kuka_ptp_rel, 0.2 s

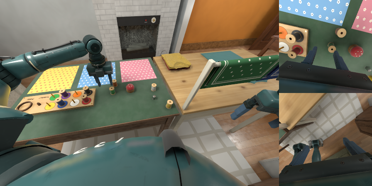R joints -28 119 22 121 109 -70 40, 369 -326 917, 0 0 -100, 0 -100 0, 110. L joints 76 61 -76 102 84 -94 66, 455 310 864, -1 0 -100, 42 -91 -1, 54. Torso joints 316. Base. Head 15 48. Camera 105 20 1242, 65 17 -74, 26 -97 0

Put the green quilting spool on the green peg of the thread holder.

L: PTP_REL {A1 -1.73, A2 -2.97, A3 -0.93, A4 -1.14, A5 -2.16, A6 1.87, A7 1.78}
